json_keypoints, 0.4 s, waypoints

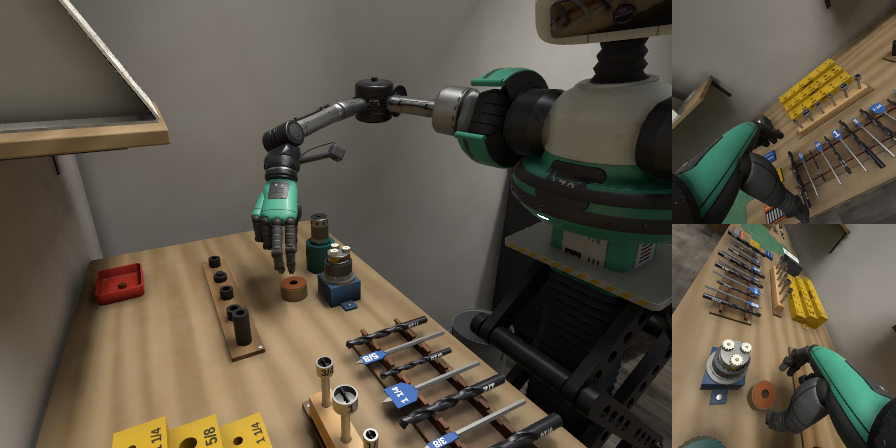R 513 -234 941, 0 0 -100, 49 87 0, 61, tips 15 9 125, 24 85 125, 6 85 126, -10 41 66, -22 40 59. L 392 325 1103, 0 0 -100, -100 0 0, 96, tips 15 12 123, 21 -106 124, 4 -106 125, -13 -107 122, -28 -104 102. Base. Camera 711 364 1247, -41 -84 -37, -89 45 -2
{"right": {"points": [513.5, -234.1, 1061.2, 492.9, -268.9, 941.1, 533.2, -198.1, 941.3], "thumb": [14.6, 8.5, 124.8], "index": [24.1, 84.9, 125.4], "middle": [6.0, 85.1, 125.6], "ring": [-9.8, 40.6, 65.6], "little": [-21.5, 39.7, 58.8]}, "left": {"points": [392.1, 324.6, 1222.6, 334.1, 324.6, 1102.6, 450.1, 324.6, 1102.5], "thumb": [15.0, 12.0, 123.1], "index": [21.1, -105.7, 124.2], "middle": [4.0, -106.2, 125.3], "ring": [-12.6, -106.9, 121.5], "little": [-28.2, -104.4, 102.2]}, "base": [0.0, 0.0, 0.000]}

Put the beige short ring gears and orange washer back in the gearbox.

{"right": {"points": [512.0, -233.3, 1041.2, 491.9, -268.3, 921.0, 532.3, -197.5, 921.3], "index": [24.0, 85.8, 125.4], "middle": [6.0, 85.3, 125.6], "ring": [-9.8, 40.6, 65.0], "little": [-21.6, 38.8, 59.6]}, "left": {"points": [391.5, 324.5, 1222.7, 333.5, 324.5, 1102.7, 449.5, 324.5, 1102.7]}, "base": [0.1, 0.0, 0.000]}
